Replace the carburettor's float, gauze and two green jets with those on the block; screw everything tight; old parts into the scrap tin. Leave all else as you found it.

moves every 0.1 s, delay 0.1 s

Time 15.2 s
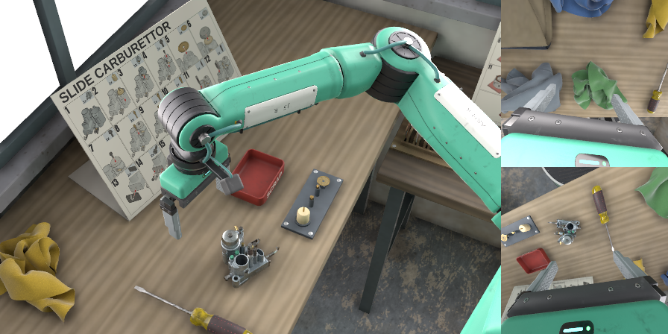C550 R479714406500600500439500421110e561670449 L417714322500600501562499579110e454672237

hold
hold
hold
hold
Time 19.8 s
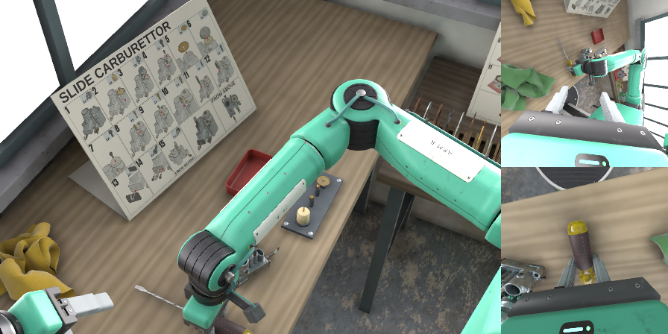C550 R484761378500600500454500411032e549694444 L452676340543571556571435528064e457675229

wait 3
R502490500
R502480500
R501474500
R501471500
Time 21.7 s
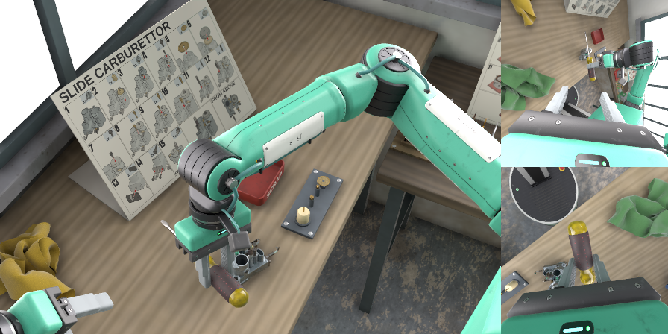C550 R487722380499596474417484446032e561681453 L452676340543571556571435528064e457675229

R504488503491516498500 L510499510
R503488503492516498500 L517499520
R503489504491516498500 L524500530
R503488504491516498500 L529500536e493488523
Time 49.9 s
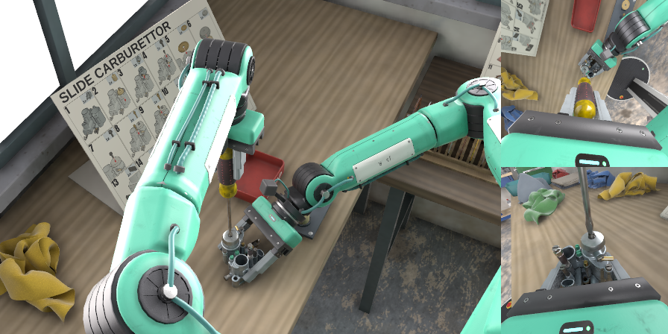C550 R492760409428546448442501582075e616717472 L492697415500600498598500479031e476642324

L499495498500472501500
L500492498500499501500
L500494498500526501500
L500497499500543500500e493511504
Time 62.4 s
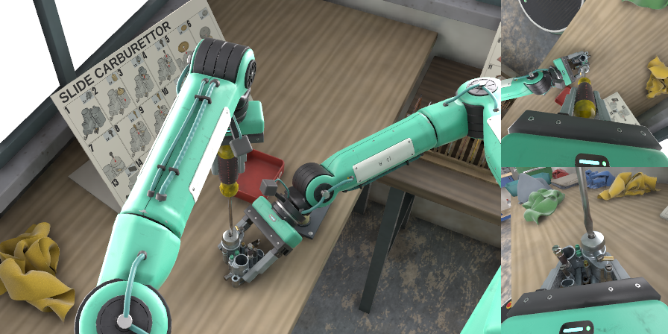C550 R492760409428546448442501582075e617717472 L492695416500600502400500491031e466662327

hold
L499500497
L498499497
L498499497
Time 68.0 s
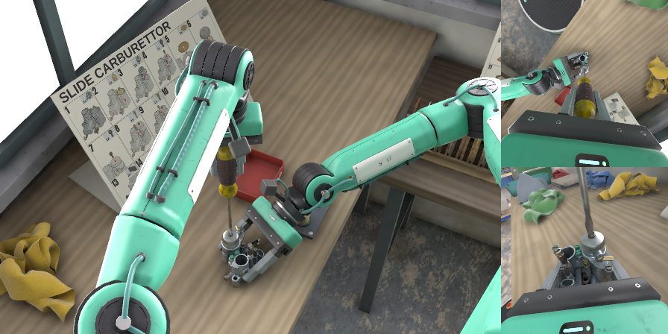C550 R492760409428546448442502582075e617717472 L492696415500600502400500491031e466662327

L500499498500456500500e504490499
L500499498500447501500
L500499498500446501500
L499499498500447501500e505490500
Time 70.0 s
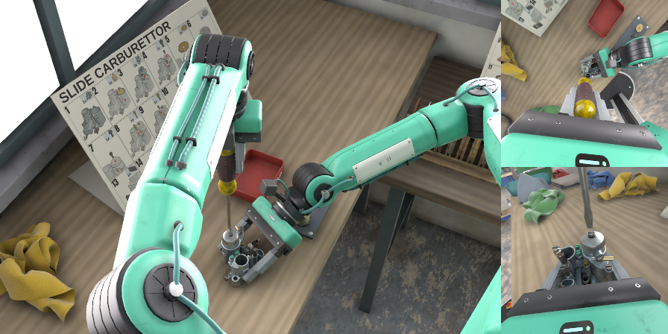C550 R492760409428546448442501582075e616717472 L492694415499600498598500478031e475644324

L500499499500552500500e492514504
L500499498500552500500
L500498498500552499500e493513503
L500499498500552499500
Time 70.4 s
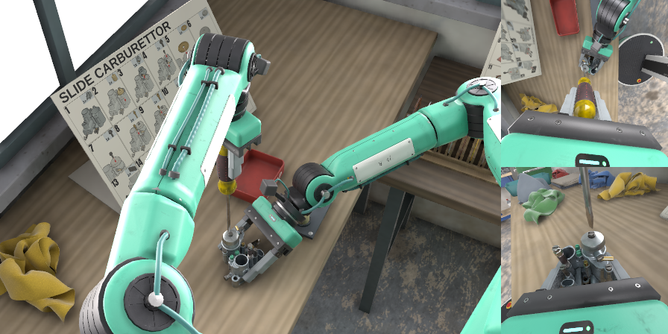C550 R492760409428546448442501582075e617717472 L491694415499600499554500416031e472649325

L500500499500552500500e495513503
L501500499500552500500
L501499499500553500500e495512503
L500500498500553500500
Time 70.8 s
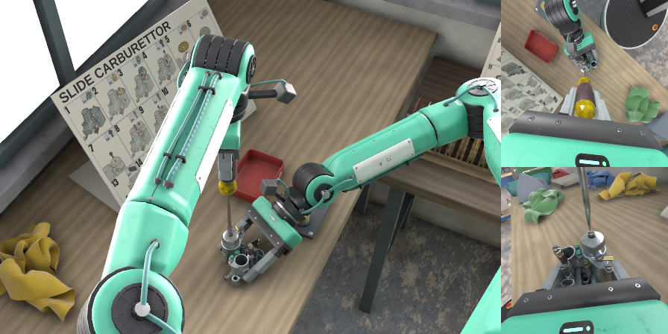C550 R492760409428546448442502582075e617717472 L491694415498600500478500402031e469654326

L500500498500552500500e495512503
L500500499500552500500
L501500499500552500500e496512503
L501500498500552500500
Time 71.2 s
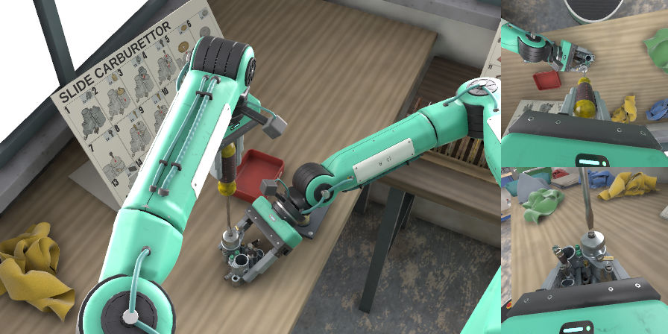C550 R492760409428546448442501582075e617717472 L492695415499600501416500446031e467659327

L500500498500549500500e497510502
L500501498500531499500
hold
L501499499500502500500
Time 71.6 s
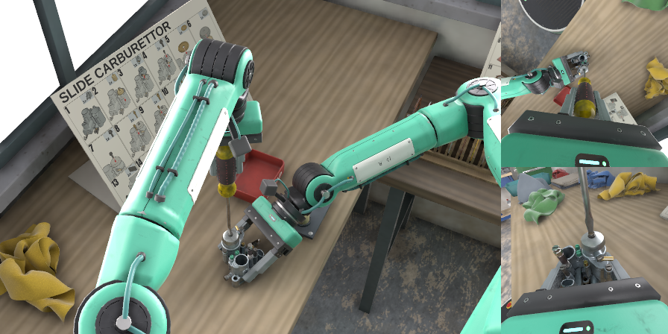C550 R492760409428546448442502582075e617717472 L491695415500600502400500491031e466662327

L503499499
L503499500
L503500500
L501500499
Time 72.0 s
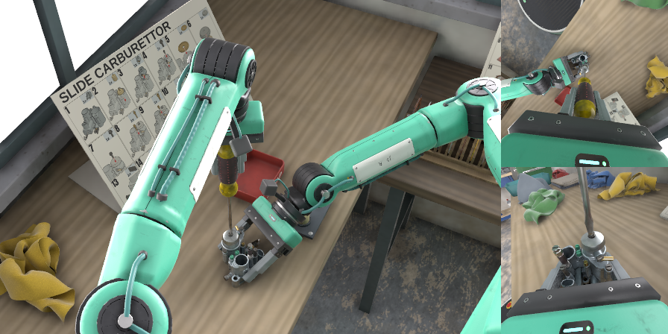C550 R492760409428546448442502582075e617717472 L492696416499600501400499491031e466662328

L499501498
L499500497501500499500
hold
hold
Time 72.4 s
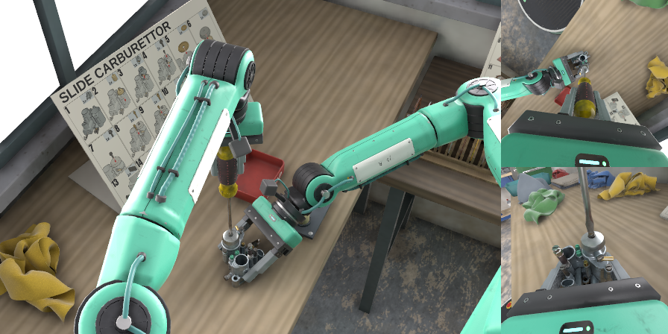C550 R492760409428546448442502582075e617717472 L492696415500600502400500491031e466663327

hold
L500499498500478500500
L499499498500455500500e503492499
L499499498500447500500
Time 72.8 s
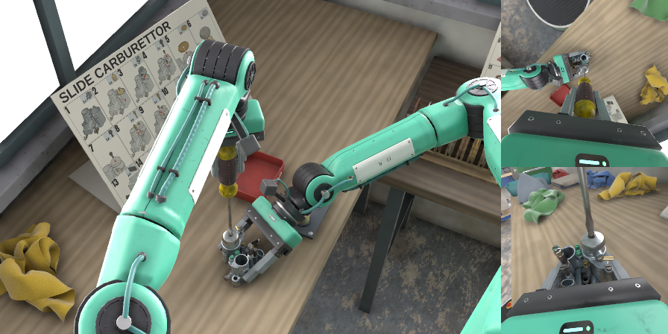C550 R492760409428546448442502582075e617717472 L492696415500600502408500460031e466661327

L500499498500446500500e505489499
L500499498500446501500
L500498498500447501500e506489501
L500499498500447501500
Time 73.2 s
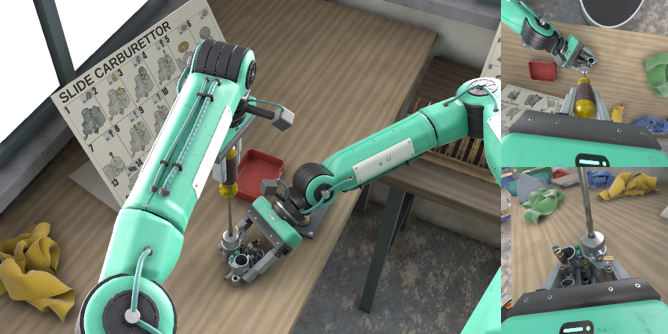C550 R492760409428546448442502582075e617717472 L492696415499600501466500406031e468656326

L500499498500446501500e507489501
L500498498500446501500
L500498498500446501500e508489501
L500499498500447501500e508488500
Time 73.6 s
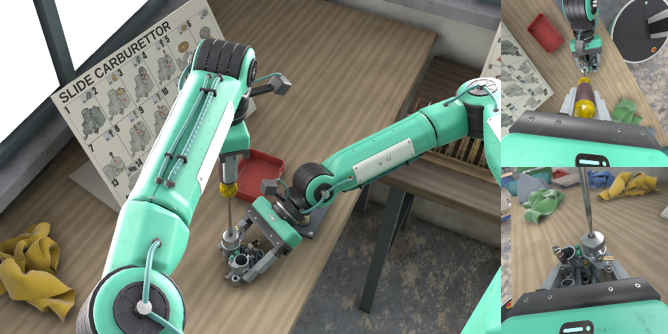C550 R492760409428546448442502582075e617717472 L492696415498600499544500410031e471651325

L500499498500447501500
L500498498500447501500e508488500
L500498498500446501500
L500498498500446501500e509488500
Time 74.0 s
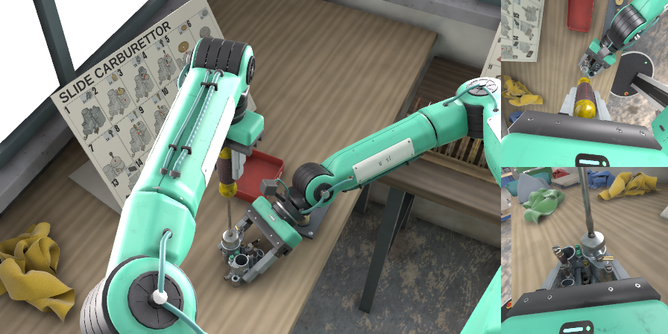C550 R492760409428546448442501582075e616717472 L492696415500600498595500470031e474646325

L500498498500451501500
L500495498500473501500
L500493498500499501500e504497501
L499494498500525501500e499503502
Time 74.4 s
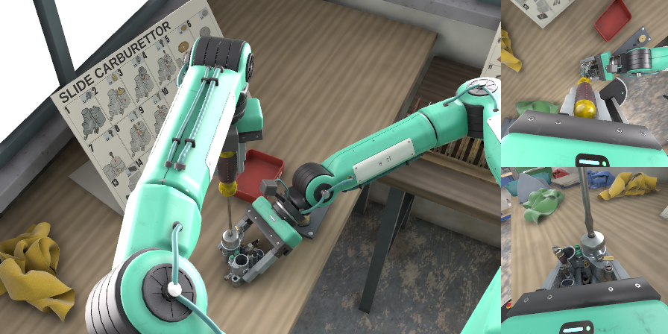C550 R492760409428546448442502582075e616717472 L492695415500600498600500510031e476642324

L500497498500543500500e494511503
L500499499500551499500
L500499499500552500500e492515504
L500499499500552500500
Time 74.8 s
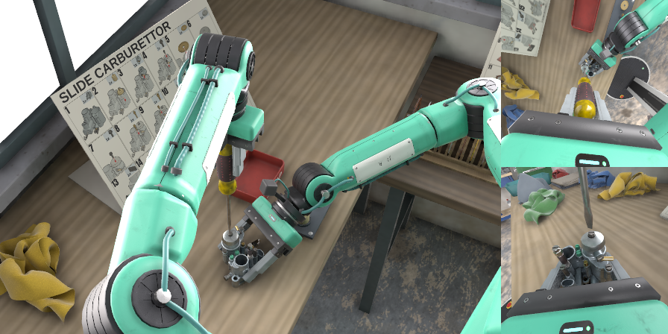C550 R492760409428546448442502582075e617717472 L492694415499600499582500443031e473647325

L500499498500552500500e494512503
L500499498500552500500
L500499498500552500500e494512503
L500499499500553500500
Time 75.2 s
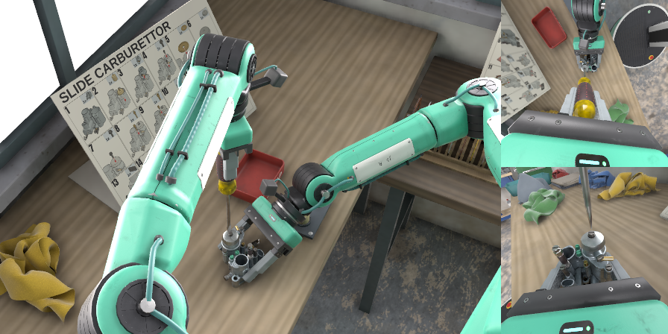C550 R492760409428546448442501582075e617717472 L491694415498600500518500402031e470652325

L501500499500553500500e495512503
L501500498500552500500
L500500498500552500500e495512503
L500500499500553499500
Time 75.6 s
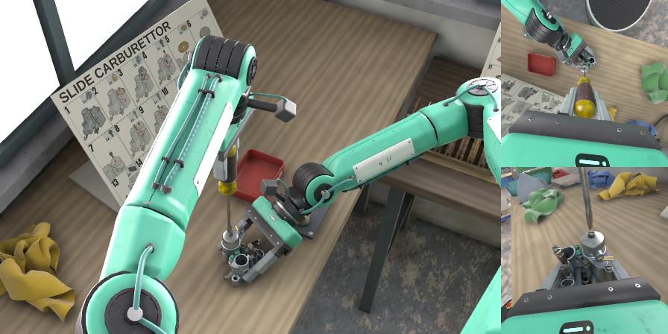C550 R492760409428546448442501582075e617717472 L491695415498600501443500418031e468657326

L500500499500553500500e497511504
L500500498500552500500
L501500498500548500500
L501500498500531500500e498508503
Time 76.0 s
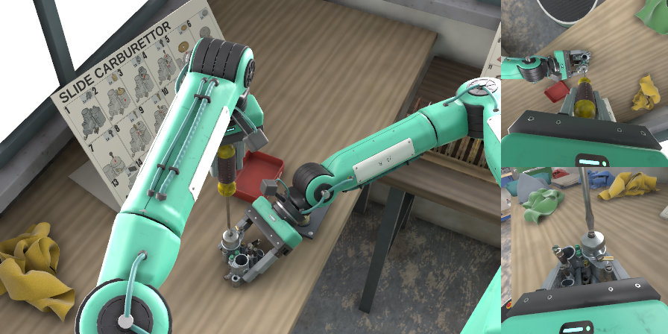C550 R492760409428546448442501582075e617717472 L491695415500600502402500481031e466662327

L501500498
L502500499
hold
L503499500
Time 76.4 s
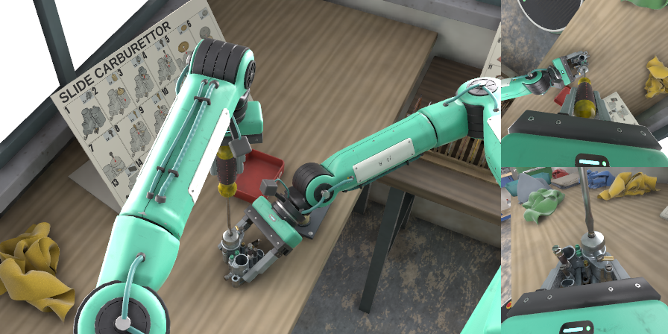C550 R492760409428546448442502582075e617717472 L492695415499600502400499491031e466662328

hold
L501500499
L499501498
hold
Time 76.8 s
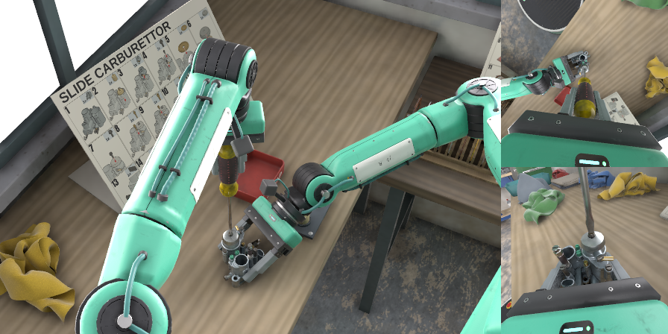C550 R492760409428546448442501582075e617717472 L492696416499600502400499491031e466663328

L500499498500500499500
hold
hold
L500499498500478500500e502496499
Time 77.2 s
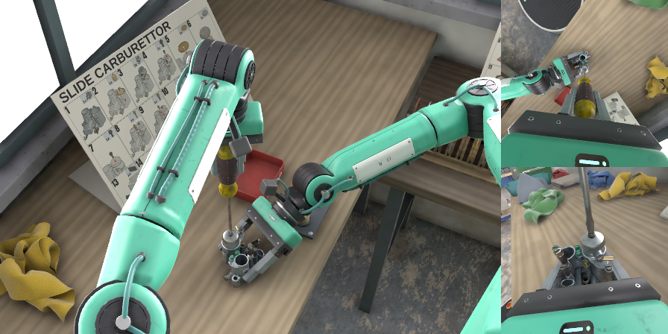C550 R492760409428546448442502582075e617717472 L492696416500600502400500491031e466663328

L499499497500456500500
L499499497500447500500e503491498
L500499498500447500500
L500499498500446501500e505490500
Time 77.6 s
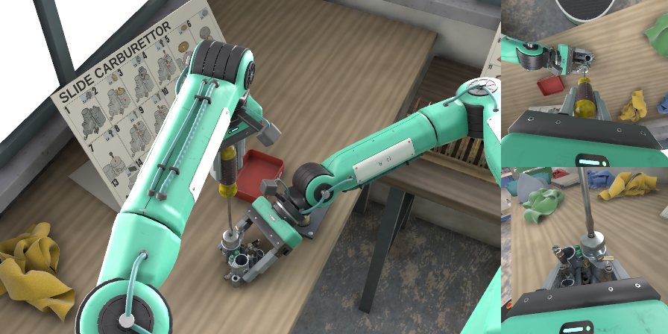C550 R492760409428546448442501582075e617717472 L492696415499600502431501427031e467659326

L500499498500446501500
L500498498500446500500e507487500
L500498498500447501500
L500498498500447501500
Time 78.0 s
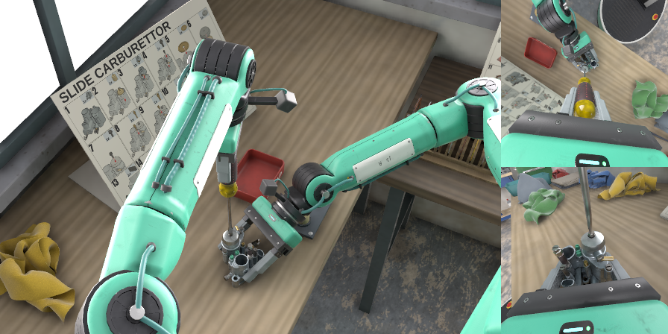C550 R492760409428546448442501582075e617717472 L492696415498600500505500400031e469654326

L500499498500447501500e507490501
L500499498500446501500
L501498498500446501500e508488500
L500498498500446501500
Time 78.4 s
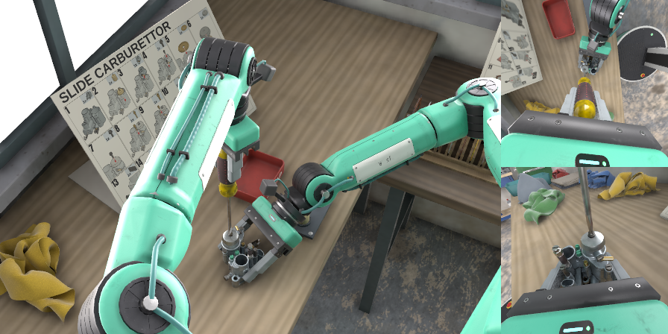C550 R492760409428546448442502582075e616717472 L492696415499600499576500435031e472649325

L500499498500447501500e508488500
L500499498500447501500
L500498498500451501500e509488499
L500495498500472501500
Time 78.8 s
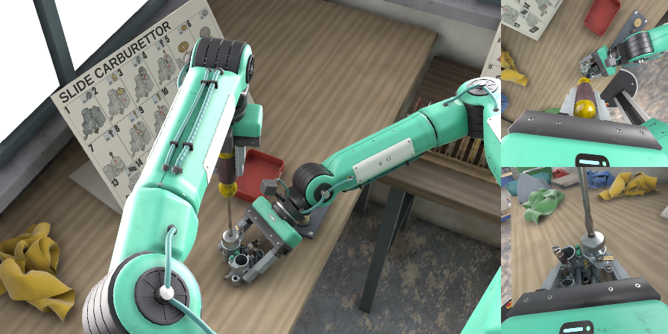C550 R492760409428546448442501582075e616717472 L492696415501600498600500507031e475644324

L500492498500499501500
L499494498500526501500
L500497498500543500500e494512503
L500499498500551499500
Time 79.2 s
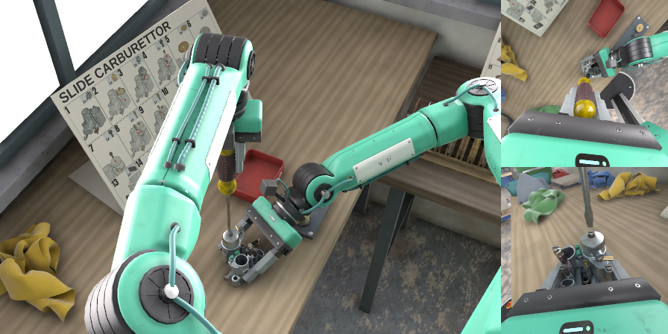C550 R492760409428546448442502582075e617717472 L492694415499600498598500479031e474645324

L500499499500552500500e493513504
L500499499500552500500
L500498498500552500500e494512503
L500499498500552500500
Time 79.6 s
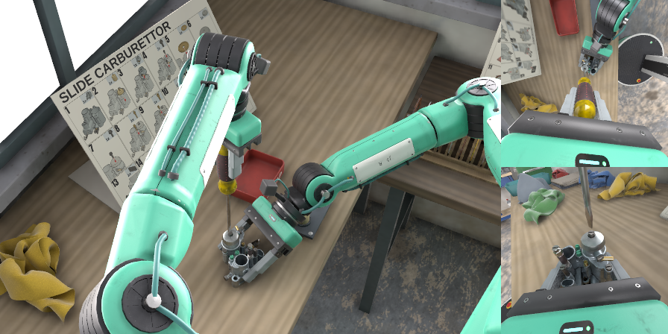C550 R492760409428546448442502582075e617717472 L492694415498600499554500416031e471650325

L501499499500552500500e495512503
L501500499500552500500
L500500499500553500500e495512503
L500500498500553500500
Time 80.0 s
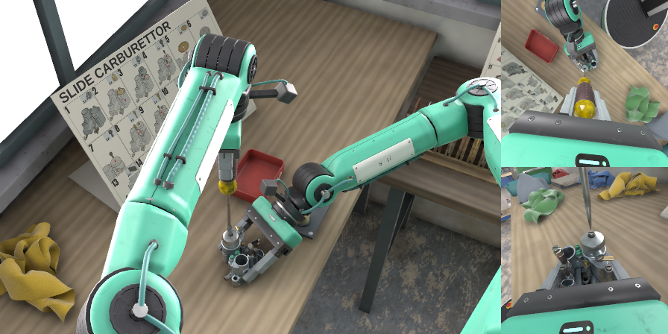C550 R492760409428546448442502582075e617717472 L492694415498600501478500402031e469655326

L500500498500552500500e495512503
L500500499500552500500
L501500499500552499500e497511504
L501500498500552499500
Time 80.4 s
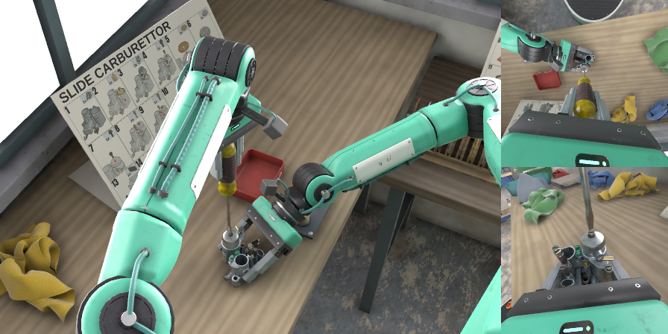C550 R492760409428546448442502582075e617717472 L492695415499600502415500447031e467660327

L500499498500549500500
L500500498500531500500
L501501499500511500500
hold
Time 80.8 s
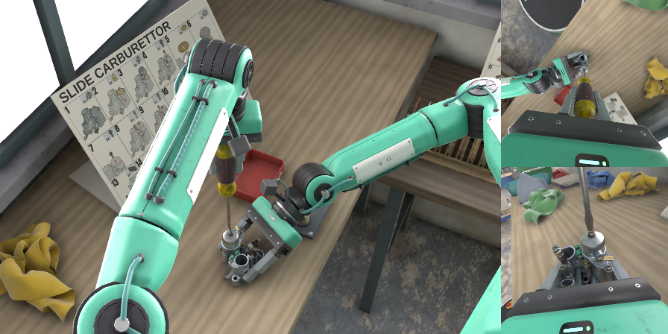C550 R492760409428546448442502582075e617717472 L492695415500600502400500491031e466664328

L502499499
L503499500e502498502
L503499500
L501500499
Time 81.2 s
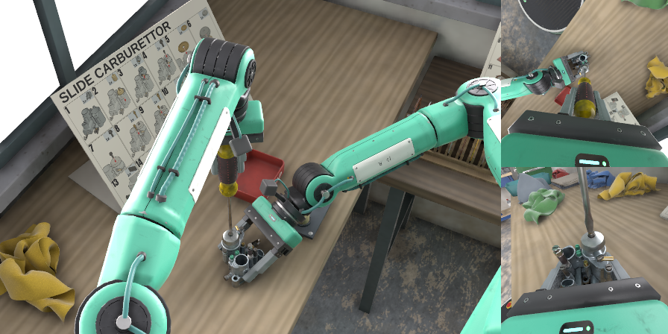C550 R492760409428546448442501582075e617717472 L492695416499600502400500491031e466662328

L500501498
hold
L500499498
L500499498
hold
L500499498500496500500
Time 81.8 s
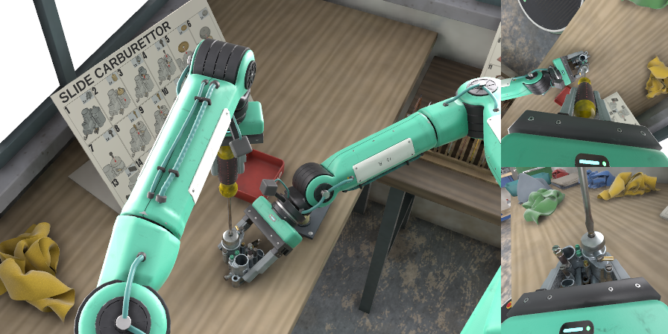C550 R492760409428546448442502582075e617717472 L492696416500600502400500491031e466663328

L500499498500478500500
L500499498500458500500e503493499
L500499498500448500500
L500499498500447500500e504490499
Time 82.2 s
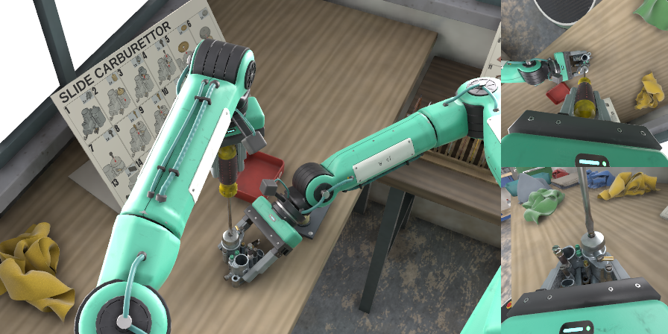C550 R492760409428546448442502582075e617717472 L492696415499600502413500451031e467660327

L500498498500447500500
L500498498500446500500e505490500
L500499498500446501500
L500499498500447501500e507489501
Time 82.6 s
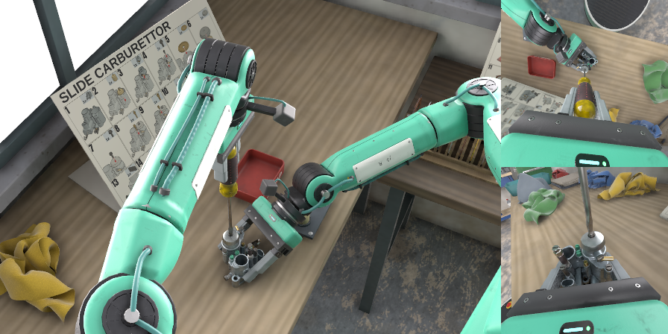C550 R492760409428546448442501582075e617717472 L492696415499600501475500403031e468656326

L500498498500447501500
L500498498500446501500e507489501
L500498498500446501500
L500499498500446501500e508488500
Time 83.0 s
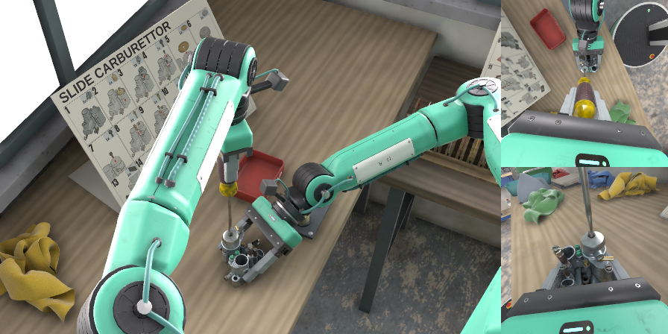C550 R492760409428546448442502582075e616717472 L492696415499600499553500415031e471651326

L500499498500447501500
L500498498500447501500e508489499
L500498498500446501500e508489499
L500498498500450501500e509488499
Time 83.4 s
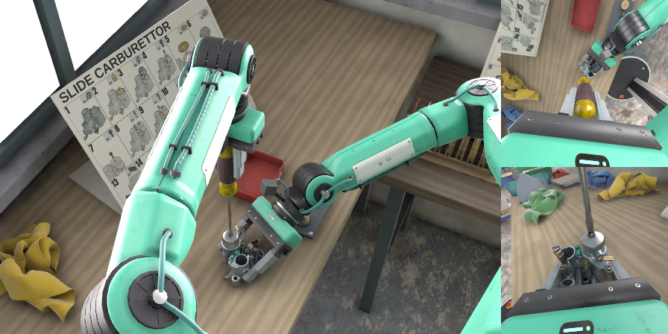C550 R492760409428546448442501582075e616717472 L492696415500600498598500479031e474645325

L500495498500473501500
L500492498500499501500
L499494498500525501500
L500497499500544500500e494512503
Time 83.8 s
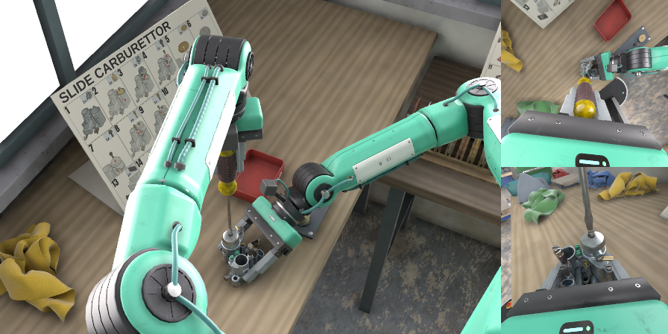C550 R492760409428546448442501582075e616717472 L492694415500600498600501505031e475644325

L500499498500551500500
L500499498500552500500e493513503
L500499498500552499500
L500499499500552499500e494513504
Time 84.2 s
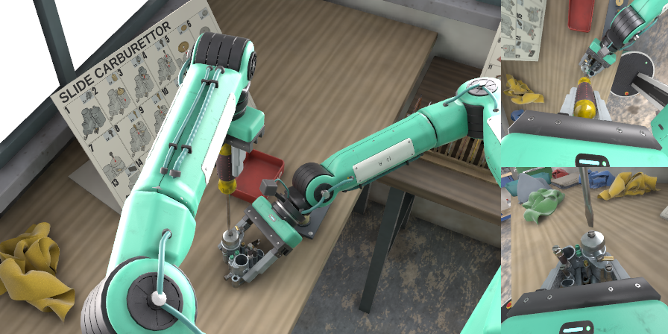C550 R492760409428546448442501582075e617717472 L492694415498600499576500435031e472650325

L500499499500552500500
L501499499500552500500e495511504
L501500499500553500500
L500500498500553500500e495512503
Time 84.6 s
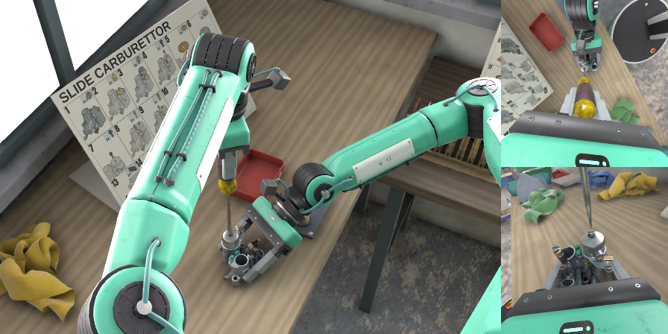C550 R492760409428546448442501582075e616717472 L492694415498600500508500400031e469654326

L500500498500552500500
L501499498500552500500e496512503
L501500498500552500500
L500500499500552500500e497510503
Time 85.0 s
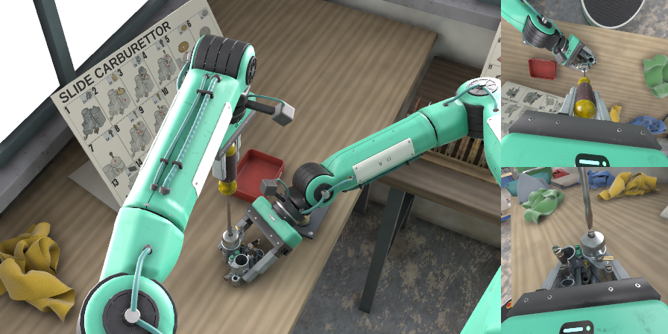C550 R492760409428546448442502582075e617717472 L492694415498600501435500424031e467659327

L500500499500553500500
L501500498500549499500
L500500498500530499500
L500500499500511500500
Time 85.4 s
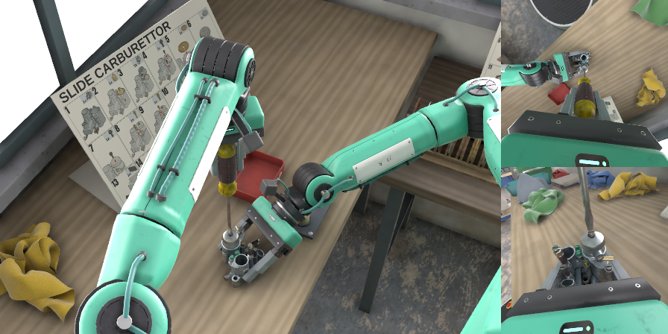C550 R492760409428546448442502582075e617717472 L492695415500600502401500487031e466664328

L502500499
L503499499e502498501
L503499499e502498501
L502499500
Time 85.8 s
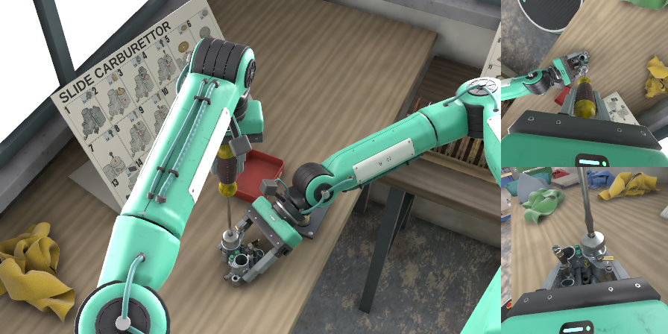C550 R492760409428546448442502582075e617717472 L492695416499600502400500491031e466663328

L500500499
L499501498
L499501497
hold
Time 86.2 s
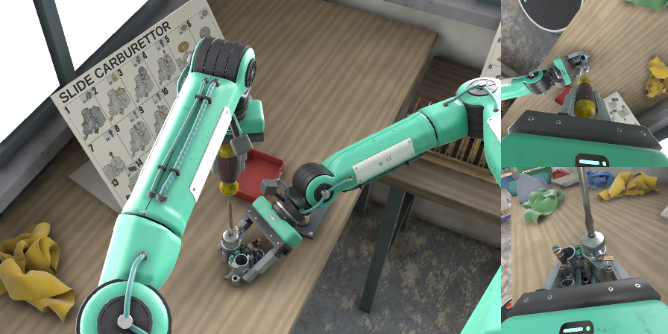C550 R492760409428546448442502582075e617717472 L492695416500600502400500491031e466663328

hold
L500499498
L501497497
L501497498
